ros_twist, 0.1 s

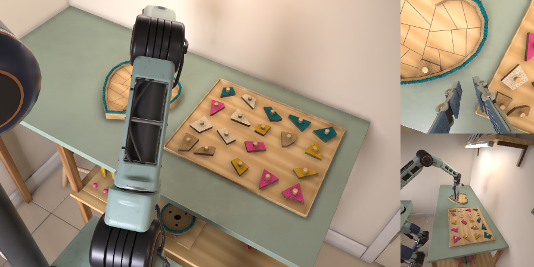R 541 278 99, 1 0 -100, 63 -78 1, 27. Base. Camera -196 -251 974, 58 30 -75, 50 -87 4

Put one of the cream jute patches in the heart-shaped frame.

twist: {linear: {x: 0.052, y: -0.260, z: 0.003}, angular: {x: 0.00, y: -0.03, z: -0.25}}
gripper: {position: 0.027}
cmd_vel: {linear: {x: 0.000, y: 0.000}, angular: {z: 0.00}}
